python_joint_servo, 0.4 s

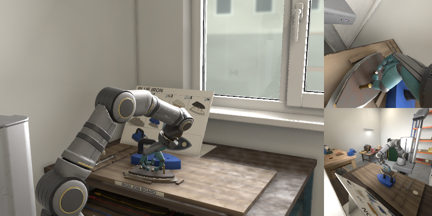R joints 24 33 8 81 28 83 -123, 479 -39 38, 1 -1 -100, -16 99 -1, 8, tips 14 24 90, 14 54 92, 5 37 62. Torso joints 422. Base. Camera -578 -574 498, 89 42 -19, 42 -91 -1
arm.servo_j([0.411, 0.580, 0.148, 1.422, 0.497, 1.447, -2.146])
arm.gripper.move(0.008)
arm.move_thumb(0.014, 0.024, 0.090)
arm.move_index(0.014, 0.054, 0.092)
arm.move_middle(0.005, 0.037, 0.062)
torso.move(0.422)
base.move(0.000, 0.000, 0.000)

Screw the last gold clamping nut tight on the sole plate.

arm.servo_j([0.409, 0.584, 0.149, 1.417, 0.495, 1.451, -2.147])
arm.gripper.move(0.002)
arm.move_thumb(0.015, 0.028, 0.090)
arm.move_index(0.015, 0.048, 0.092)
